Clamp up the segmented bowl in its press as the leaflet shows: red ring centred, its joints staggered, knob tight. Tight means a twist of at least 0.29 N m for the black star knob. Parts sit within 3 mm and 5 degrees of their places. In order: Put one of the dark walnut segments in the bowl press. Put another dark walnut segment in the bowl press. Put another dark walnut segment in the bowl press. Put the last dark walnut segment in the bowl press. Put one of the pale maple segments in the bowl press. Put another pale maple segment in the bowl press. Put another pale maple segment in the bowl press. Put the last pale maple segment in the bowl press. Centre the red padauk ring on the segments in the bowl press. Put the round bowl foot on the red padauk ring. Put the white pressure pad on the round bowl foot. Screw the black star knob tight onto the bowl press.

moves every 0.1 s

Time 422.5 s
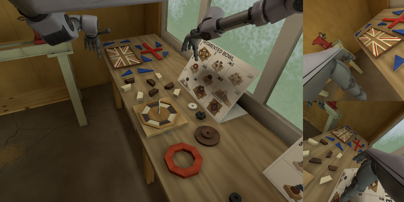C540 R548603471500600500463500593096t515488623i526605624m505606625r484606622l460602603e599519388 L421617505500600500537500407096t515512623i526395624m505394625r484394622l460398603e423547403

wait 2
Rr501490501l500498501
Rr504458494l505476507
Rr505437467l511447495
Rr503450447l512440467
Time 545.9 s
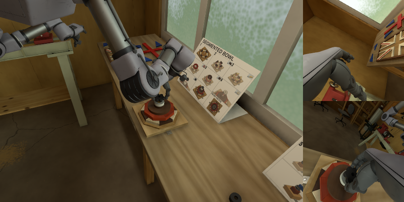C540 R507635424499600500400499500046t515510624i522569626m505574626r489540566l473537559e491573361 L384612549476577558463548421096t515512623i526395624m505394625r484394622l460398603e323581448

Rt502529495i500494498m500490496r500500497l500500498
R501500500500507500500t503541489i499487495m500482493
R500500500501515500500i499484495m500480493r500500497l500500497
R499500500501519500500t504539488i498481494m500478492r500500497
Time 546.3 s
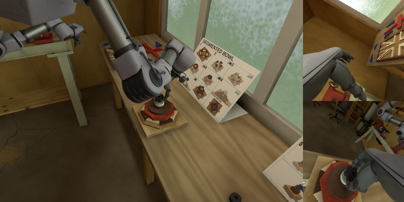C540 R507636424500600500401500514041t513516624i523569625m505574625r489540563l473537557e493570358 L384612549476578558463548421096t515512623i526395624m505394625r484394622l460398603e323581448

R499500501500519500500l500500498
R499500501500520500500r500500497l500500498
R500500501500520500500t506538489i499483496m500479493r500501497l500500498
R500500501501520500500t504530493i499487497m500483495l500501498
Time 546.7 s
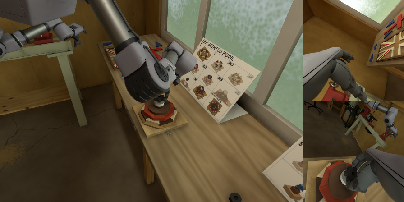C540 R507635425500600499409500542041t514516624i522569625m505574625r488541559l473538554e496563351 L384612549476578558463548421096t515512623i526395624m505394625r484394622l460398603e323581448

R500500501501520500500t505534491i499485496m500481494r500501497l500501498
R500500501500520500500t503529493i499488497m500484495r500501498l500501498
R500500501500520500500t504530492i499487496m500483494l500501498
R500500501501520500500t503529493i499488497m500484495r500501499
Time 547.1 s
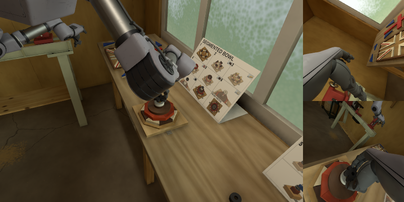C540 R507635425500600500425500566041t514515624i522569625m505574625r488542556l473539552e498556345 L384612549476578558463548421096t515512623i526395624m505394625r484394622l460398603e323581448

R500500501501520500500r500501499l500501499
R500500501500520500500t504531493i499487497m500483495l500501499
R501500501500520500500t504534491i499485496m500481494r500501500
R501500501500520500500t505538489i499483495m500479493
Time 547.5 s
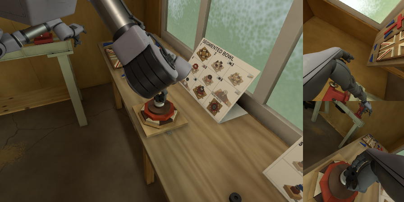C540 R508635425499600500447500585041t514515624i522569625m505573626r488543556l472540550e498550339 L384612549476578558463548421096t515512623i526395624m505394625r484394622l460398603e323581448

R501500501500520499500t505540487i499482494m500479492
R501500501500520499500
R501500501500520499500
R501500501500520500500
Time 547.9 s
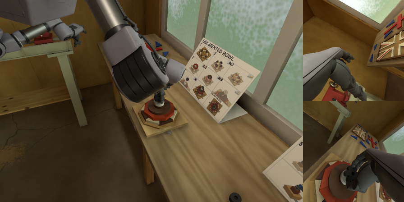C540 R508635425500600500470500595041t514515624i522569625m505573625r488543556l472540550e493549336 L384612549476578558463548421096t515512623i526395624m505394625r484394622l460398603e323581448

R501500501500520500500
R501500501500521500500
R502500501500520499500
R502500501500520499500
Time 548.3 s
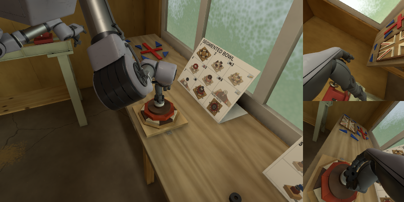C540 R508635425500600500502500600041t513515624i522569625m505573625r488543556l472540550e483553333 L384612549476577558463548421096t515512623i526395624m505394625r484394622l460398603e323581448

R502500501500521499500
R502500501500521500500
R502500501500520500500t508540488
R503500500500516499500
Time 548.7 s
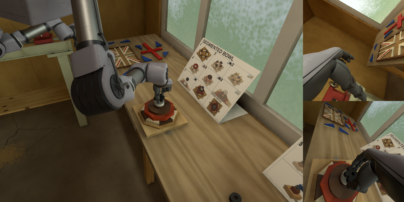C540 R508635425499600500527500596041t512515624i522568625m505573625r488543556l472540550e470558333 L384612549476577558463548421096t515512623i526395624m505394625r484394622l460398603e323581448

R502500500500511499500
R502500500500508499500
R503500500500508500500t510540487
R503500500499508500500
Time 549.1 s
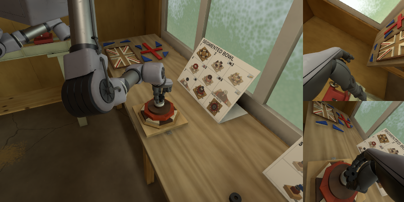C540 R508635425499600501540500591041t512515624i522569625m505573625r488543556l472540550e464561334 L384612549476577558463548421096t515512623i526395624m505394625r484394622l460398603e323581448

R503500500499507500500
R502500500500507499500
R502500500500508499500
R502500500500508500500
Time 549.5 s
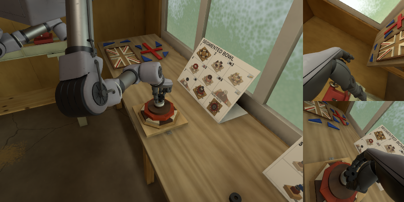C540 R508635425500600501549500587041t512515624i522568625m505573625r488543556l472540550e460563336 L384612549476577558463548421096t515512623i526395624m505394625r484394622l460398603e323581448

R503500500500508500500
R503500500499508500500t511540487
R502500500499508500500
R502500500500508499500
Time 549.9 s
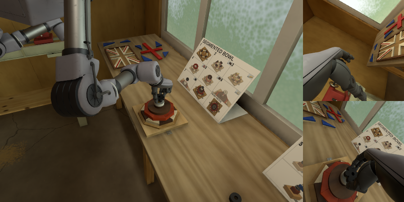C540 R508635425499600500557500582041t512515624i522568625m505573625r488543556l472540550e456565337 L384612549476577558463548421096t515512623i526395624m505394625r484394622l460398603e323581448

R502500500500508499500
R501500500500500500500
hold
hold
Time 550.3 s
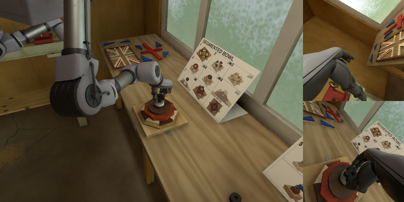C540 R508635425500600501557500582041t514515624i522569625m505573625r488543556l472540550e455565337 L384612549476578558463548421096t515512623i526395624m505394625r484394622l460398603e323581448

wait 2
Rt510537490i499484495m500481493
R500499500t505517498i499493499m500491498
R500498500t499500500i500501500m500500501
Rt500499500m500501500
R501498500
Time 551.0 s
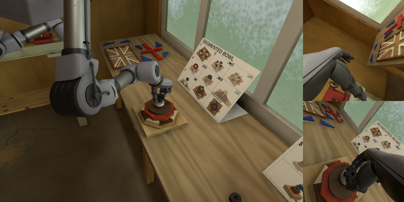C540 R508635425500600501557500582045t513513625i523570625m505575626r488543556l472540550e455565337 L384612549476577558463548421096t515512623i526395624m505394625r484394622l460398603e323581448

R501497500t501500500i500501500m500500499
Rt501499500i500501500m500501500
R500497500t501497500i501506500m500505500r500499502l500499501
R498490500t501496500i501511500m500508500r500499505l500499504
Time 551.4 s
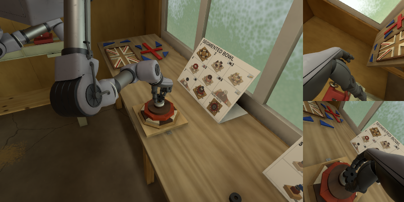C540 R508634425500600501558500582049t514511625i523573625m505576626r488543556l472540551e455565337 L384612549476577558463548421096t515512623i526395624m505394625r484394622l460398603e323581448

R495482498t501496500i501513500m500509500r500499505l501498507
R485482493499500500500t501498500i501508500r500499505
R473487489i500503500m500502500r500499505l500499504
R464494487t500501500m500500499r500499504l500500502
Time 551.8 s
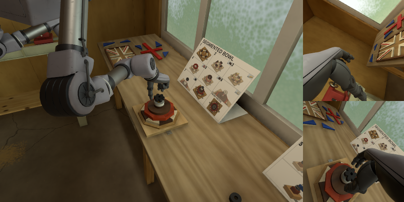C540 R502627423500600500558500582062t515508625i524585625m505585626r489541563l473538558e450561333 L385612549476578558463548421096t515512623i526395624m505394625r484394622l460398603e323581448

R461498485r500499503l500500502
R460500484
R462500485
R471500489
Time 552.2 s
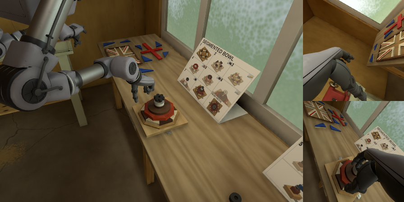C540 R486627417500600500558500582061t515509625i524585625m505584625r489540566l473538559e424555336 L384612549476577558463548421096t515512623i526395624m505394625r484394622l460398603e323581448

R480500492
R490500496
hold
R500500500
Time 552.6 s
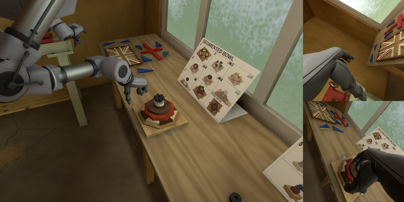C540 R480627414500600500558500582061t515509625i524585625m505584625r489540566l473538559e415552338 L384612549476577558463548421096t515512623i526395624m505394625r484394622l460398603e323581448

hold
hold
hold
hold
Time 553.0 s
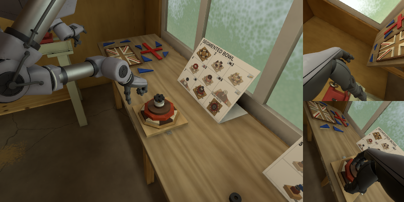C540 R480627414500600500558500582061t515509625i524585625m505584625r489540566l473538559e416552338 L384612549476577558463548421096t515512623i526395624m505394625r484394622l460398603e323581448

hold
hold
hold
hold
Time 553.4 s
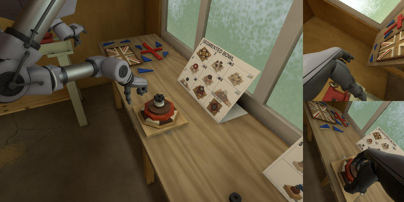C540 R480627414500600500558500582061t515509625i524585625m505584625r489540566l473538559e416552338 L384612549476577558463548421096t515512623i526395624m505394625r484394622l460398603e323581448

done
